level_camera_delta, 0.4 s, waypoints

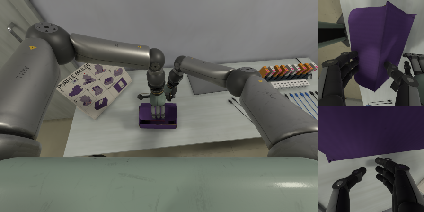R 44 726 474, -20 98 0, -98 -20 1, 21, tips 0 -20 145, 23 19 147, 0 19 147, -23 19 147. L 0 606 320, 5 99 -14, 3 14 99, 61, tips 0 41 145, 23 -39 147, 0 -38 147, -23 -38 147. Base. Head 0 60. Camera 801, 0 87 50, 100 0 0

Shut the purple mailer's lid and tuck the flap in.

R497499497500501499501t500500500i500500500m500500500r500500500 L490531491553497500499t500499499i500500500m500500500r500500500 B500500500 E501499
